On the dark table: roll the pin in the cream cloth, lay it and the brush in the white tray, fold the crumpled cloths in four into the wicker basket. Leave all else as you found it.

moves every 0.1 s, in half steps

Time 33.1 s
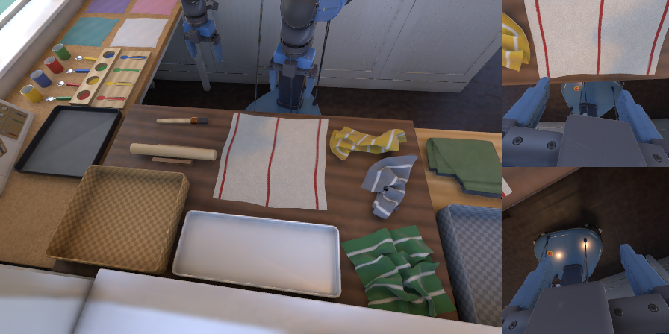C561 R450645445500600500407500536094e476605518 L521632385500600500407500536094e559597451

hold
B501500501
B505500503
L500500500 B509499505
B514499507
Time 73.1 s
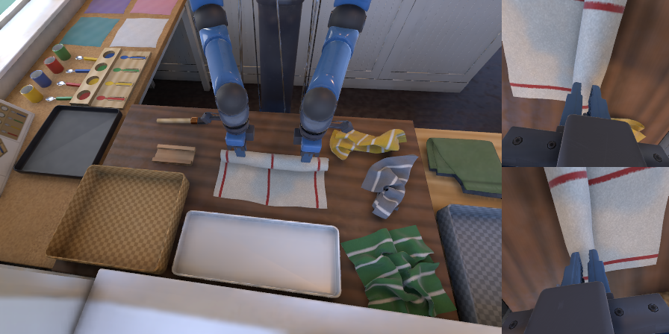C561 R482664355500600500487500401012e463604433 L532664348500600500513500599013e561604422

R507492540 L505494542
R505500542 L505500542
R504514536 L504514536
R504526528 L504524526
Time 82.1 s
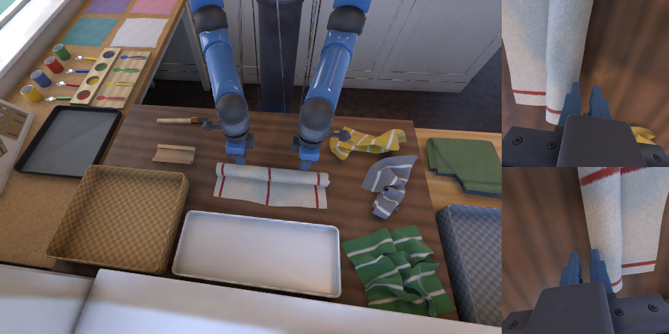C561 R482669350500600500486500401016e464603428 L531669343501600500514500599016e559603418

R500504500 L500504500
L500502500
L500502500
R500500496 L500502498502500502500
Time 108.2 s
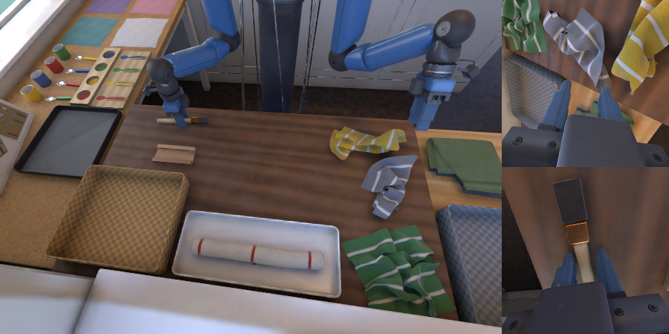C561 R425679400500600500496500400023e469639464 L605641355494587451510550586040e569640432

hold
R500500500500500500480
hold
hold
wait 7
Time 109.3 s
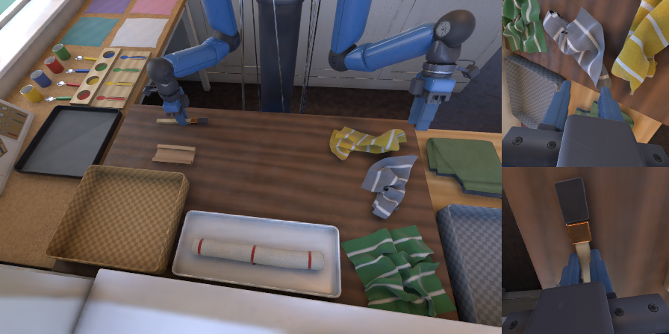C561 R425679400500600500496500400016e469639464 L605641355494587451510550586040e569640432

R500482498496500500500
R501462492492502501500
R508450471484502501500
R517446449476502504500
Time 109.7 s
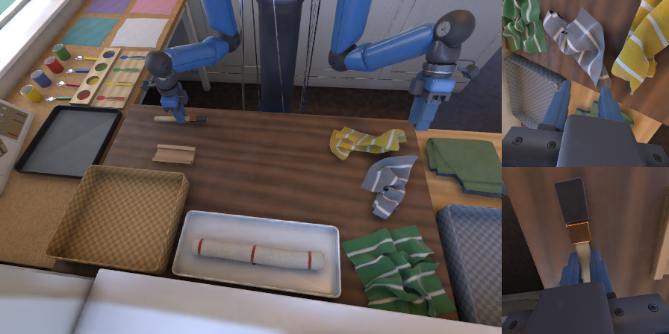C561 R425672397499600493495493400016e468639464 L605641355494587450510550586040e569640432

R526452434476502504500
R531462430482502501500
R535478428490502499500
R537490425498502498500
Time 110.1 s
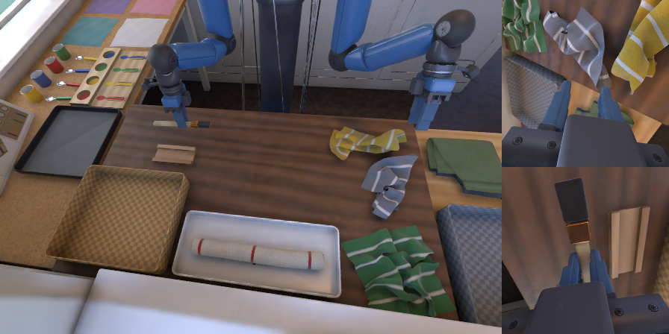C561 R432664382497598480493480402016e464640460 L605641355494587450510550586040e569640432

R539494425
R541494427502502500500
R541494427
R541494427500502498500
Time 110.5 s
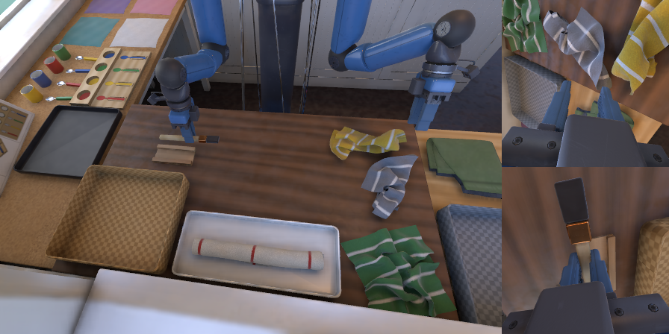C561 R441663366497598482492481402016e458640446 L605641355494587451510550586040e569640432

R539494427502502498500
R541494427
R541494425502502498500
R539494427
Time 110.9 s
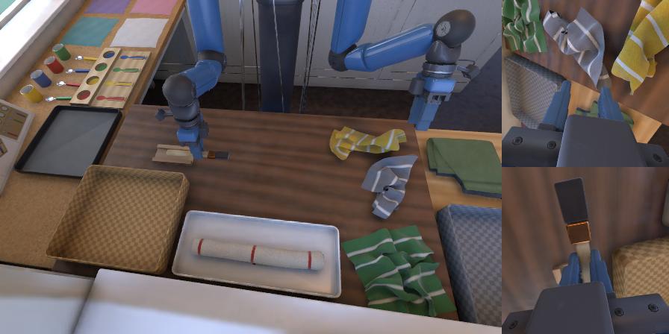C561 R450662349498599483490483402016e457638431 L605641355494587451510550586040e569640432

R539494427500502500500
R541494427500502500500
R541494427
R541494427502502498500
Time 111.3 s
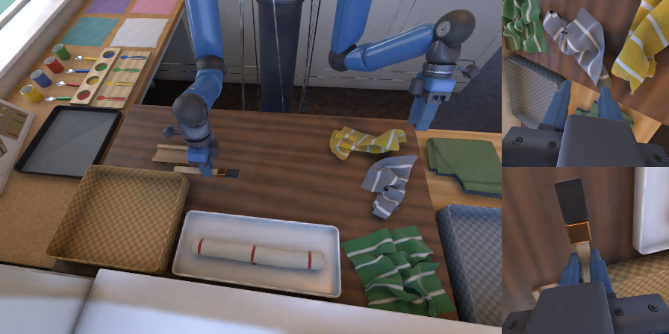C561 R459661333498599484489484402016e459634416 L605641355494587451510550586040e569640432

R541494427
R541492425
R539496427502502500500
R539500427506502500500
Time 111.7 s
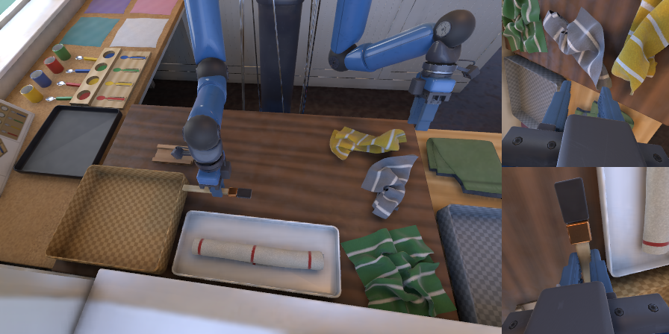C561 R468660317498599487487486402016e463626400 L605641355494587451510550586040e569640432

R535506430510500497500
R535512430514500497500
R528516438514502497500
R523518448510502499500
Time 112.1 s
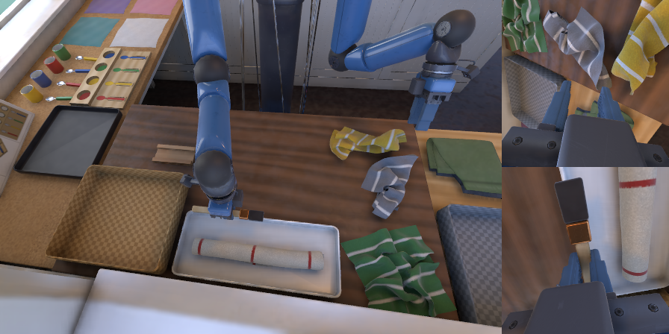C561 R475662301500600497487497401016e467610383 L605641355494587451510550586040e569640432

R517524461508500499500
R508532475
R499530488
R498516498
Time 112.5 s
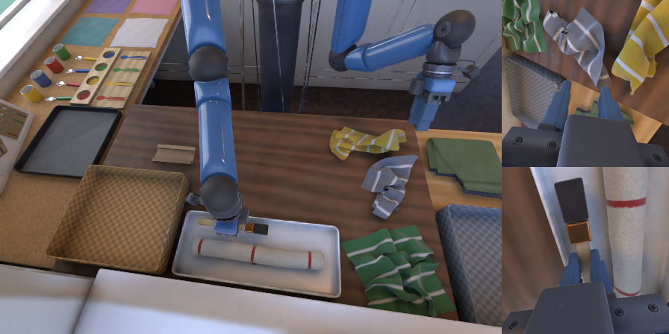C561 R478669295500600500486500401016e468598374 L606641355494587451510550586040e569640432

R498502500
hold
hold
R500504500
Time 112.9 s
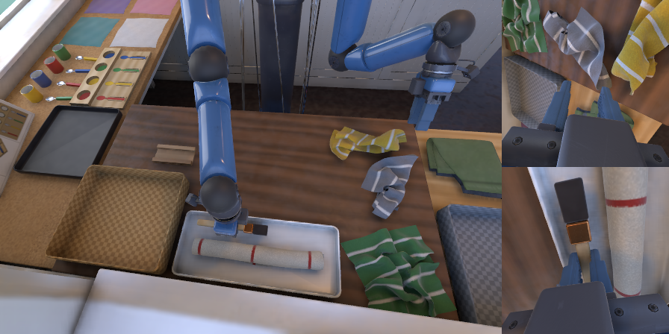C561 R477669295500600500486500401016e468598374 L605641355494587451510550586040e569640432

R500508502
R500512502
R502516502
R502516502
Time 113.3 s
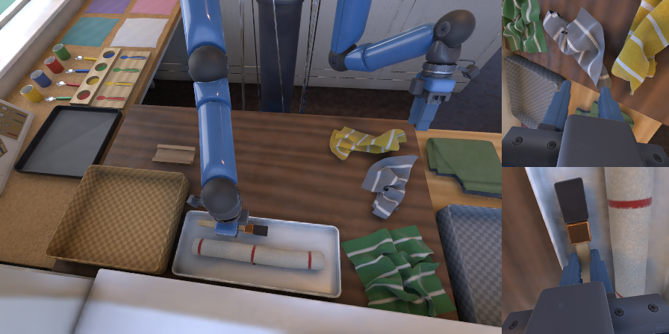C561 R478672296500600500486500401016e468598373 L605641355494587451510550586040e569640432

R500516502
R500514502
R500510502
hold
